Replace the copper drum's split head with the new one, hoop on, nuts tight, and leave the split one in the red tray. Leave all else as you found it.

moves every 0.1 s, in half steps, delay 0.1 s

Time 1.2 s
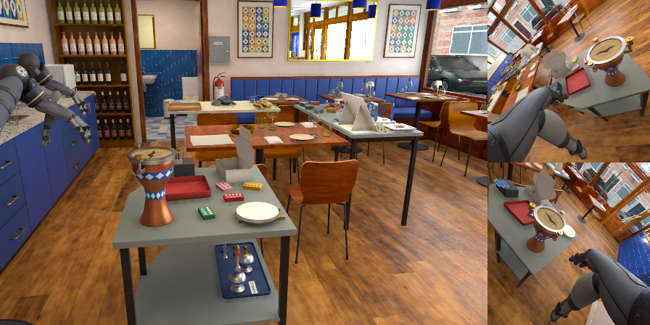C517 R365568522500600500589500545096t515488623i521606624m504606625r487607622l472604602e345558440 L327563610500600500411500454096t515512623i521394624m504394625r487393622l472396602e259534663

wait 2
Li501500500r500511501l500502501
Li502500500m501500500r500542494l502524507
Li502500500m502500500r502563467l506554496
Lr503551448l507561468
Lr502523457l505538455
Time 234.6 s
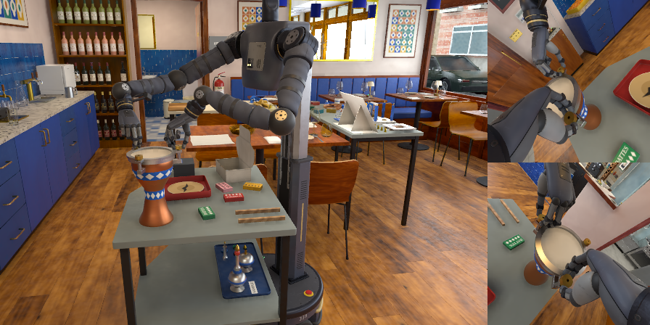C517 R393591606500600500549500413020t515529624i523564625m506564625r490543556l478541551e422537689 L437591597501600499597499474020t516470624i523436625m505435624r490460560l479459554e531555558

Rt500512497i499494498m501495498 L497500497503604500500t499485495i499507498m501507498l500499498e459444464
Rt500510498i499495499m501496499 L496500498500606500500t499486496i499506498m501506498r500499498l500499498
L496500498500604500500t499490497i500504499m500505498
Rt500509498i500496499m500497499 L497500500501590499500t500497499i500501499m499502499r500500501l500501501
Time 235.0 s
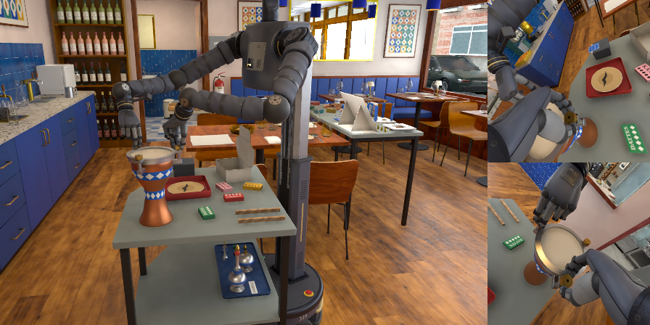C517 R393591605500600500549500413021t515528624i523564625m507564625r490543556l478541551e422537689 L437591597500600499551499414021t516471624i523435625m507435625r490459557l478459552e520546554

Rt500508498 L496500501501562499500t500501500i500499500m499499500
Rt500506498i500497499m500498499 L499500501503508500500t500502500i500498500m499498500
Rt500504499i499498499r500500501l500500501 L500500500500458500500t499502500i500497500m500496500
Rm500499499r500499502l501499502 L503500500500420500500m500498500
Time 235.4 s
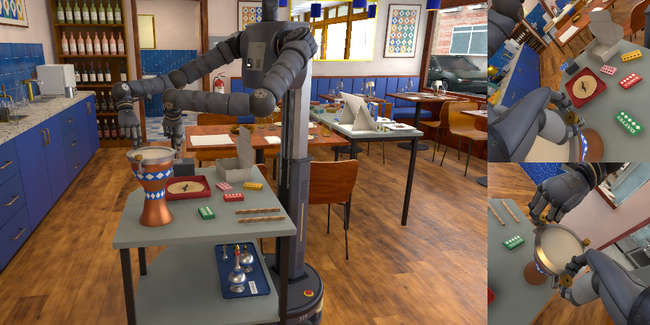C517 R393591605500600500549500413021t515528624i524564625m507564625r490543556l478541551e422537689 L437591597500600500528500404025t516474624i524433625m505433624r490459559l478460553e518545554

Rt500507498i499496499m500497499 L501498501500402500500i500499500
Rt500512497i499494499m500495498 L501498501501396501500t500502500r500500502l500500502e561536501
Rt501516496i499492498m500493498r500501499l500501499 L500500503501396501500i500499500m501499500r500502503
Rr500501498 L501500504501394501500i500499501m501499501r500502503
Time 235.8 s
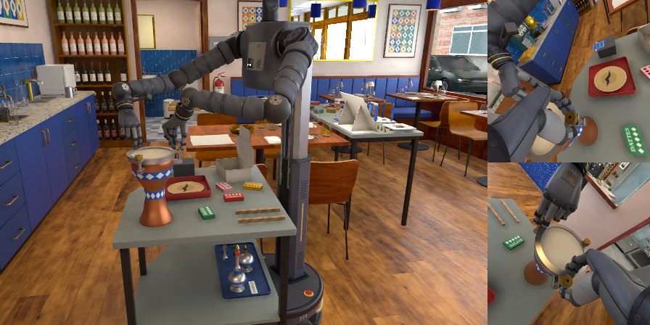C517 R393591605500600500549500413021t515528624i523564625m507564625r490542558l479540553e422537689 L437591597500600500584500445028t516475624i524432625m505432624r490459560l478460554e530552554

Rt500514496i499493498 L501500501500390500500r500501503l500500502
Rt500511497i499495498m500495498l500500499 L501500501500388500500m500499501
Rt500509498i499496499m500496499 L499500501500388500500t499501501r500500502
Rt500507498m500497499 L499500501500386500500r500499503l501501503
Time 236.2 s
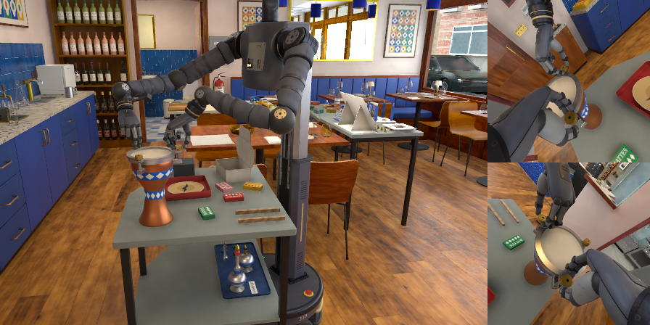C517 R393591605500600500549500413020t515528624i524564625m507564625r490543557l478541551e422537689 L437591597500600501598500522030t516476624i524431626m506431626r490461563l478460556e530563568

Ri499497499 L500502503499386499500t500498501i500503500m500503500l501501503
Rt500506499m500497499 L500502503500402497500t500497499i500502499m500502499
Rt500507499l501500501 L501502501500422497500t501482495i499509498m500509497r500499499l501500500
Rt500509498i500495499m500496498 L501500501497452497500t500496499i500502500m500502500r500500501l500500501
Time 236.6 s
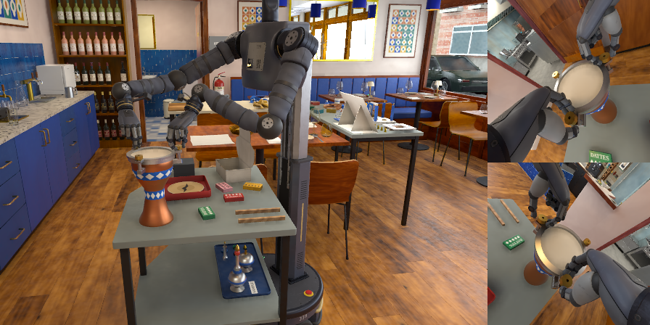C517 R393591605500600500549500413021t515528624i523564625m507564625r490543557l478541551e422537689 L437591597499600501556500583026t515474624i524433625m506433625r490460566l479461559e520569587

Rl500501500 Lt502483496i499508499m500507498r500500499l500500499
Lt504470488i498516495m499514494r500500497l500500497
Rt500507498i499496499 Lt505465484i498518493m499517492r500500497l501500497
Rm500497499 Lt503471488i498514494m500513494r500500497l501499497
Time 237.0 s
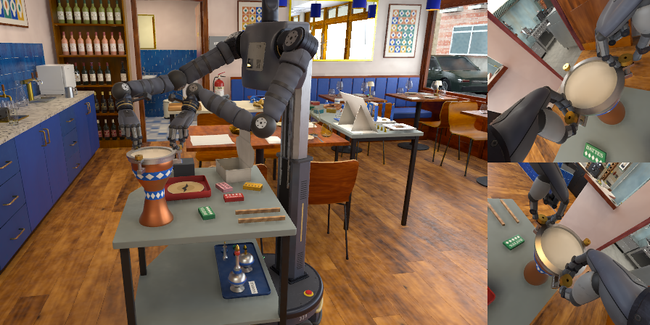C517 R393591605500600500549500413021t515528624i524564625m507564625r490543557l478542551e422537689 L437591598500600500543501590019t515469624i524436625m506435624r490460564l479461557e518569589

Rl501499500 L501500499501522499500t502477492i498512496m500511496r500500497l501499498
Rt500508498 L501500499501550499500t502482494i498509497m500509497l500500498e529494452
Rt500509498i499495499m499495499 L501500499500578500500t501485495i498508498m500507497r500500497l500500498
Rt500510498 L501502499500598500500t501488497i499506499m500506498l500500498
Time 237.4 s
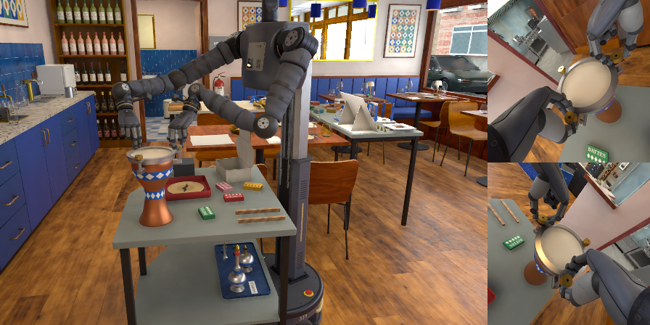C517 R393591605500600500549500413021t515528624i524564625m507565625r490543557l478541551e422537689 L437591598501600500564500577019t516469624i524436625m506435625r490460561l479460554e523568580

L501502499500610500500t500490498i499505499m501505499r500499497l500499498e551464402
Rt500509498m500497499l500501500 L499502499500614500500i499506499l500499498
Rt500506499i499497499 L500502500501614499500t500490498
Rt500505499m501498499l500500501 L500502500503612500500t500492498i499504499m500504499r499499499l500499499
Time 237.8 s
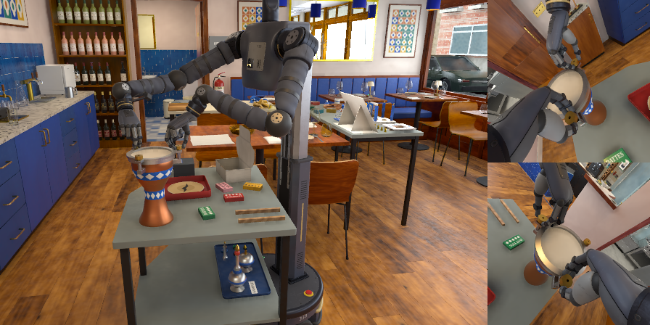C517 R393591605500600500549500413021t515528624i523564625m506564625r490543557l478542551e422537689 L437591597501600499600500507020t515471624i524436625m506435625r491459557l479459552e531558561

Rt500504499i500498499m501499499r500499502 L500502500503608500500t500494498i499503499m500502499
Rt500503499i500499499r500499503l501499502 L500502500503604500500t500495498i499502499r499498500
Ri500499500m500499500r500499503l501499503 L497502500501604499500t500496499m500501499r500499501l500501502
Rt500506499i500498500m500498500 L497502500501602499500t500494498m500502499r500500502
